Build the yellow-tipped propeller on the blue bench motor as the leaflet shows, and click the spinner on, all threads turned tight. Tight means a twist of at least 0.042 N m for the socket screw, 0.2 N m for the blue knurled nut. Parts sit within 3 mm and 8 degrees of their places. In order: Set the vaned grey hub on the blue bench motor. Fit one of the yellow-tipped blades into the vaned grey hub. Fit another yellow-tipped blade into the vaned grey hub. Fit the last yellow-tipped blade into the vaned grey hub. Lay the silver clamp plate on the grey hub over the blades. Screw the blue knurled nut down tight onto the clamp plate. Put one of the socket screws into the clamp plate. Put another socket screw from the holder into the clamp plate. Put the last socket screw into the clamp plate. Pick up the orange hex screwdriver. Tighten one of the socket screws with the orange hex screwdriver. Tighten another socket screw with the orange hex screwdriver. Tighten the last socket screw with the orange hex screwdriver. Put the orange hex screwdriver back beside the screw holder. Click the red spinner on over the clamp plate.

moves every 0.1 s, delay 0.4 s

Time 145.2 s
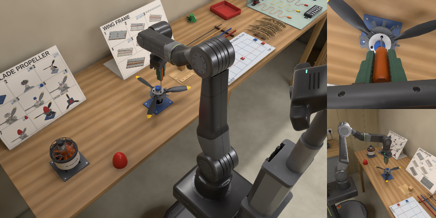C549 R491724495500600500464500407020e529634417

R500499500500439500500
R500499499500439500500
R500500499500444501500
R500503499500465501500
R501505499500487500500
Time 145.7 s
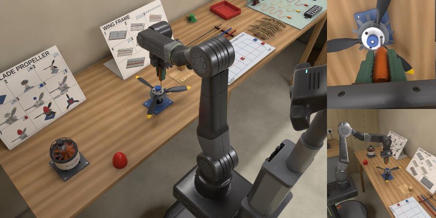C549 R491724495500600500559500419020e529634417

R501504499
hold
hold
R501502500500525500500
R501502499500550500500
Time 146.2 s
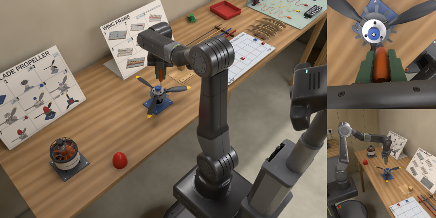C549 R491725495500600500600500494020e529634417

R501502499500560499500
R501502499500561499500
R501502499500561499500
R501502499500561500500
R501502499500561500500
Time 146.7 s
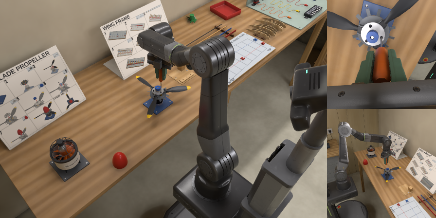C549 R491725495500600500587500450020e529634417

R501502500500561500500
R500502500500562499500
R500502500500562499500
R501502499500561500500
R501502499500561500500
